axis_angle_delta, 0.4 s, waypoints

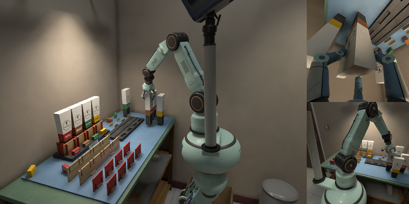R 443 -354 253, 17 -40 -90, 99 5 16, 43, tips 0 -38 147, 20 14 144, -22 15 144. Base. Camera -99 1122 693, 31 -91 -29, -95 -32 1

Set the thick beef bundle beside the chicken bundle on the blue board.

position: -0.1 0.0 -1.9; rotation: 0.46 0.85 0.26 0.1; gripper: 2.8; thumb: 0.0 1.6 -0.4; index: -0.2 -0.9 -0.2; middle: 0.3 -1.0 -0.3
base: 0.0 0.0 0.0
